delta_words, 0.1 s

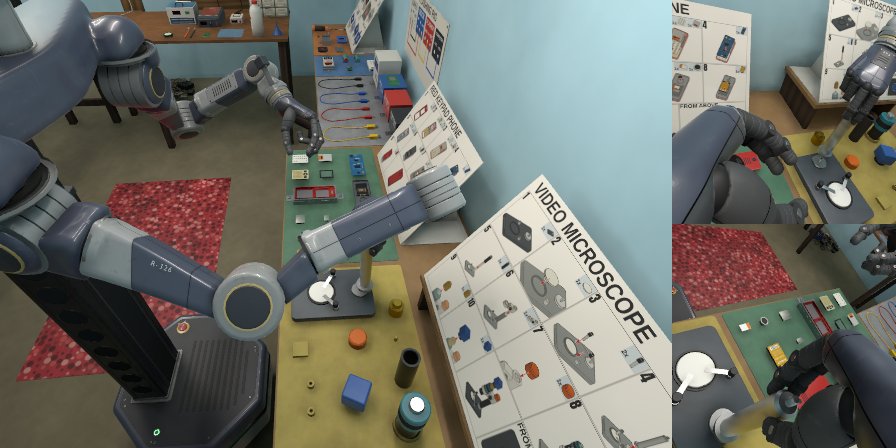R 67 551 489, 0 100 0, -59 0 80, 16, tips 15 30 124, 24 61 126, 6 61 125, -10 42 56, -22 41 51. L -82 491 735, -5 58 -82, -100 0 6, 30, tips 15 -24 124, 24 -69 126, 6 -69 125, -10 -40 66, -22 -39 60. Base. Camera 739, 0 71 71, 100 -1 0

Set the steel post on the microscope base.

R left 6 up 1 away 9 ccw 8 close 15t503524492i497486495m500491496r500500500l501500500 L right 0 open 1t500500500i500500500m500500500r500500500l500500500
